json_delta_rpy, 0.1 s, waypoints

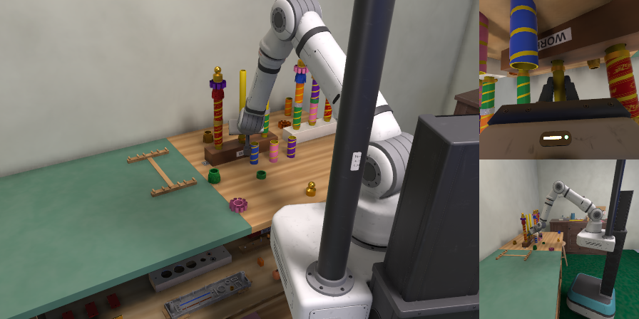R 708 201 870, 82 0 -57, 0 100 0, 21. Base. Camera -639 410 1547, 85 -13 -50, -14 -99 1

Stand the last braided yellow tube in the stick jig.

{"arm": {"position": {"x": -0.7, "y": -0.3, "z": 0.6}, "rotation": {"roll": 0.0, "pitch": -0.1, "yaw": 0.2}, "grip": 0.35}}
